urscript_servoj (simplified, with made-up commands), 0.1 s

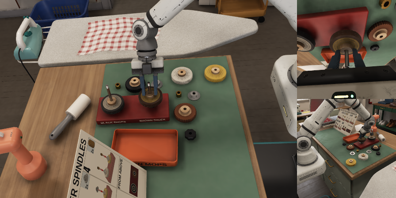R joints 7 41 93 37 55 59, 641 43 120, 0 50 -87, -100 0 -1, 33. Torso joints 600. Base. Camera 542 739 903, 10 -64 -76, -99 -3 -10
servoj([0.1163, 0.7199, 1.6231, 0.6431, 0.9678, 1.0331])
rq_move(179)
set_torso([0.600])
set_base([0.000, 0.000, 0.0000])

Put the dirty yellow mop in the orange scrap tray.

servoj([0.1159, 0.6449, 1.5983, 0.6057, 1.0500, 1.1019])
rq_move(252)
set_base([0.000, 0.000, -0.0001])
